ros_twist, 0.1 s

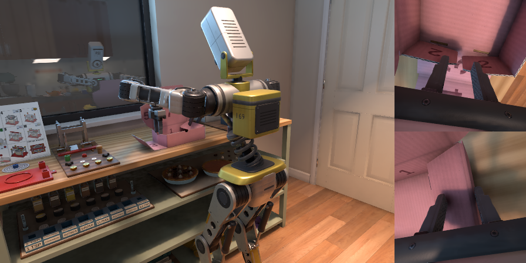R 505 -91 79, 50 11 -86, 0 -99 -13, 43. L 500 147 79, 0 0 -100, -100 0 0, 36. Base. Camera -765 779 453, 79 -55 -27, -58 -81 -4

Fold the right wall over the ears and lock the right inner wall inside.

right_twist: {linear: {x: -0.005, y: 0.000, z: 0.002}, angular: {x: 0.00, y: 0.00, z: 0.00}}
right_gripper: {position: 0.043}
left_twist: {linear: {x: 0.000, y: 0.000, z: 0.000}, angular: {x: 0.00, y: 0.00, z: 0.00}}
left_gripper: {position: 0.037}
cmd_vel: {linear: {x: 0.000, y: 0.000}, angular: {z: 0.00}}
